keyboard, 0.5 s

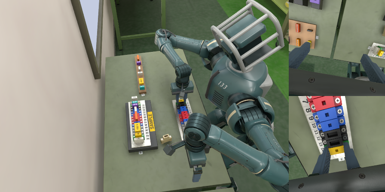R 134 969 859, -1 100 -1, -99 -1 -10, 29. L 109 749 382, 0 100 1, -8 -1 100, 110. Base. Camera 1028, -5 73 68, 100 7 0

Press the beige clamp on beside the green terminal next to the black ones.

R> f1 z15
